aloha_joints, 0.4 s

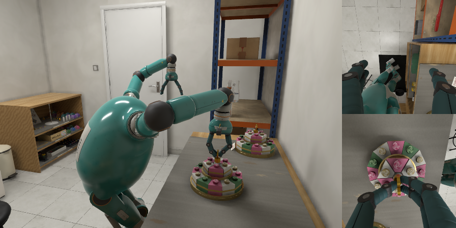R joints 98 127 -61 121 119 -94 -124, 320 -437 161, -4 4 -100, -83 56 5, 3, tips 0 -11 145, 12 9 146, -12 9 147. L joints 148 94 -84 106 -57 113 12, 394 316 295, 0 1 -100, 80 -60 0, 126, tips 0 75 145, 12 -74 147, -12 -74 147. Torso joints 397. Base. Camera -142 -1162 541, 33 91 -25, 94 -34 -1
[2.579, 1.643, -1.470, 1.851, -1.003, 1.978, 0.210, 1.00, 0.000, 0.075, 0.145, 0.012, -0.074, 0.147, -0.012, -0.074, 0.147, 1.707, 2.212, -1.070, 2.113, 2.078, -1.643, -2.157, 0.03, 0.000, -0.011, 0.145, 0.012, 0.009, 0.146, -0.012, 0.009, 0.147, 0.397, 0.000, 0.000, 0.000]

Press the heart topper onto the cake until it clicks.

[2.578, 1.643, -1.470, 1.852, -1.003, 1.978, 0.210, 1.00, 0.000, 0.075, 0.145, 0.012, -0.074, 0.147, -0.012, -0.074, 0.147, 1.713, 2.211, -1.053, 2.102, 2.088, -1.665, -2.156, 0.27, 0.000, -0.030, 0.144, 0.012, 0.027, 0.146, -0.012, 0.028, 0.146, 0.397, 0.000, 0.000, 0.000]
